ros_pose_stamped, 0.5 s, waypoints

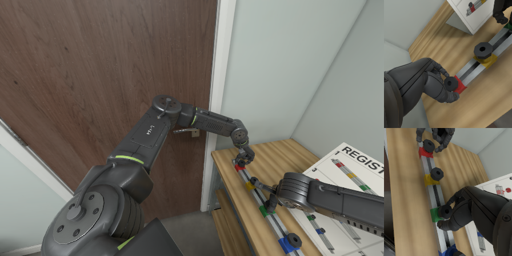R 473 24 53, -20 -4 -98, 97 14 -20, 28, tips 12 11 104, 13 67 105, 5 37 62, -8 33 55, -18 32 49. L 580 190 53, -15 12 -98, -77 61 20, 28, tips 13 -11 105, 12 -68 105, 5 -37 62, -8 -33 55, -18 -32 50. Base. Camera 116 64 548, 58 59 -57, 71 -70 0
right_pose: {position: {x: 0.4728, y: 0.0236, z: 0.0531}, orientation: {x: -0.650, y: -0.753, z: 0.078, w: 0.063}}
right_gripper: {position: 0.0277}
right_thumb: {thumb_x: 0.0125, thumb_y: 0.0115, thumb_z: 0.1041}
right_index: {index_x: 0.0128, index_y: 0.0667, index_z: 0.1051}
right_middle: {middle_x: 0.0052, middle_y: 0.0368, middle_z: 0.0621}
right_ring: {ring_x: -0.0080, ring_y: 0.0334, ring_z: 0.0547}
right_little: {little_x: -0.0175, little_y: 0.0322, little_z: 0.0491}
left_pose: {position: {x: 0.5795, y: 0.1898, z: 0.0532}, orientation: {x: 0.433, y: -0.896, z: -0.089, w: 0.043}}
left_gripper: {position: 0.0284}
left_thumb: {thumb_x: 0.0129, thumb_y: -0.0112, thumb_z: 0.1046}
left_index: {index_x: 0.0125, index_y: -0.0676, index_z: 0.1053}
left_middle: {middle_x: 0.0055, middle_y: -0.0368, middle_z: 0.0623}
left_ring: {ring_x: -0.0083, ring_y: -0.0333, ring_z: 0.0549}
left_little: {little_x: -0.0176, little_y: -0.0324, little_z: 0.0497}
base: {forward: 0.0000, left: 0.0000, turn_left: 0.000}

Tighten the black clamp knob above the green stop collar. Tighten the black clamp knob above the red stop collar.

right_pose: {position: {x: 0.4723, y: 0.0229, z: 0.0533}, orientation: {x: -0.078, y: -0.995, z: 0.057, w: 0.008}}
right_gripper: {position: 0.0274}
right_thumb: {thumb_x: 0.0120, thumb_y: 0.0116, thumb_z: 0.1041}
right_index: {index_x: 0.0128, index_y: 0.0665, index_z: 0.1051}
right_middle: {middle_x: 0.0052, middle_y: 0.0371, middle_z: 0.0608}
right_ring: {ring_x: -0.0080, ring_y: 0.0334, ring_z: 0.0548}
right_little: {little_x: -0.0176, little_y: 0.0332, little_z: 0.0501}
left_pose: {position: {x: 0.5798, y: 0.1890, z: 0.0529}, orientation: {x: 0.842, y: -0.537, z: -0.033, w: 0.049}}
left_gripper: {position: 0.0285}
left_thumb: {thumb_x: 0.0132, thumb_y: -0.0105, thumb_z: 0.1046}
left_index: {index_x: 0.0129, index_y: -0.0682, index_z: 0.1053}
left_middle: {middle_x: 0.0055, middle_y: -0.0370, middle_z: 0.0620}
left_ring: {ring_x: -0.0083, ring_y: -0.0334, ring_z: 0.0539}
left_little: {little_x: -0.0174, little_y: -0.0325, little_z: 0.0498}
